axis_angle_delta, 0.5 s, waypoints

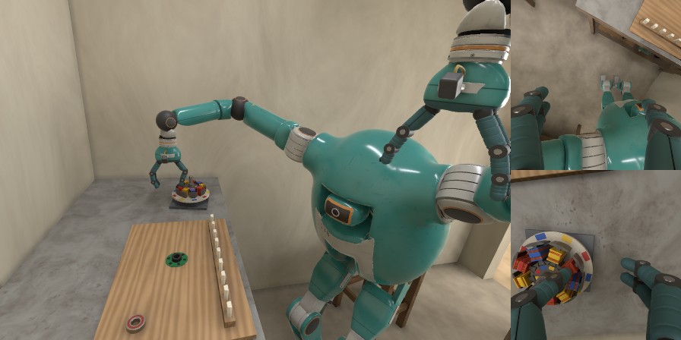R 443 -548 889, 0 1 -100, 91 -42 0, 69, tips 0 -43 145, 12 43 147, -12 43 147. L 301 219 1181, 0 0 -100, 0 -100 0, 126, tips 0 75 145, 12 -74 147, -12 -74 147. Base. Camera 736 333 1286, -59 -73 -34, -80 60 8

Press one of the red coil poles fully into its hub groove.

right position: -0.1 0.0 1.3; gripper: 7.0; thumb: 0.0 -0.1 0.0; index: 0.0 0.0 0.0; middle: 0.0 0.1 0.0
left position: 0.0 0.0 0.0
base: 0.0 0.0 0.0
